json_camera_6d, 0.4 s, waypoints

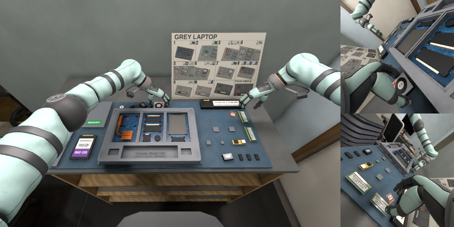R 330 -27 602, 0 64 77, -100 1 -1, 39, tips 13 13 105, 20 65 105, 6 65 105. L -56 -41 689, 0 64 77, -100 -1 2, 60, tips 13 -3 105, 20 -76 106, 5 -76 105. Base. Head 0 43. Camera 527, 0 -64 -77
{"right": {"position": [0.330, -0.027, 0.602], "rotation": [0.012, 0.767, -0.641, -1.000, 0.007, -0.011], "gripper": 0.039, "thumb": [0.013, 0.013, 0.105], "index": [0.020, 0.065, 0.105], "middle": [0.006, 0.065, 0.105]}, "left": {"position": [-0.056, -0.041, 0.689], "rotation": [-0.023, 0.769, -0.638, -1.000, -0.014, 0.018], "gripper": 0.060, "thumb": [0.013, -0.003, 0.105], "index": [0.020, -0.076, 0.106], "middle": [0.005, -0.076, 0.105]}, "base": [0.000, 0.000, 0.000], "head": [-0.001, 0.752]}

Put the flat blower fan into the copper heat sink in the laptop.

{"right": {"position": [0.331, -0.027, 0.603], "rotation": [0.012, 0.767, -0.641, -1.000, 0.007, -0.011], "gripper": 0.039, "thumb": [0.013, 0.014, 0.105], "index": [0.021, 0.065, 0.105], "middle": [0.006, 0.065, 0.105]}, "left": {"position": [-0.056, -0.041, 0.689], "rotation": [-0.023, 0.769, -0.638, -1.000, -0.015, 0.018], "gripper": 0.049, "thumb": [0.013, -0.008, 0.105], "index": [0.020, -0.069, 0.106], "middle": [0.005, -0.068, 0.105]}, "base": [0.000, 0.000, 0.000], "head": [-0.002, 0.752]}
